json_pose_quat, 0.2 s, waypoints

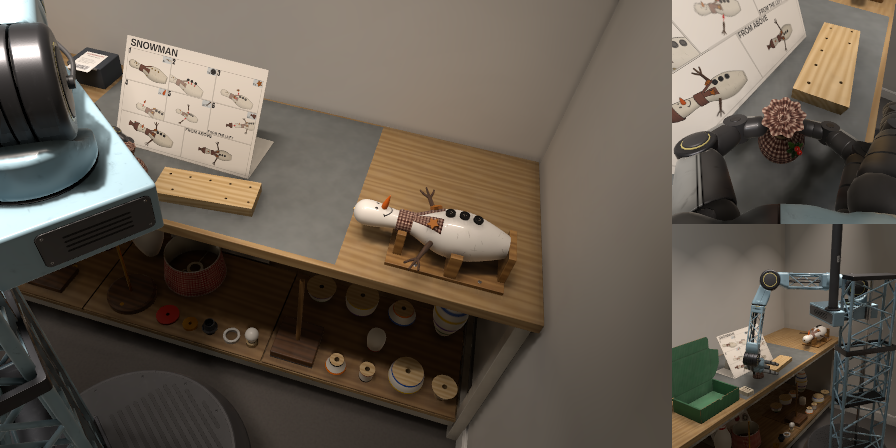R 319 524 55, 74 -35 -58, -43 -90 0, 37, tips 0 -32 158, 30 124 157, 0 28 160, -30 124 157. Base. Camera 23 -619 961, 48 51 -71, 79 -61 10
{"arm": {"position": [0.319, 0.524, 0.055], "rotation": [0.103, 0.866, -0.195, 0.449], "gripper": 0.037, "thumb": [0.000, -0.032, 0.158], "index": [0.030, 0.124, 0.157], "middle": [0.000, 0.028, 0.160], "ring": [-0.030, 0.124, 0.157]}, "base": [0.000, 0.000, 0.000]}

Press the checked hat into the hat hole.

{"arm": {"rotation": [0.108, 0.868, -0.190, 0.446], "gripper": 0.029, "thumb": [0.000, -0.029, 0.158], "index": [0.030, 0.123, 0.158], "middle": [0.000, 0.023, 0.160]}}
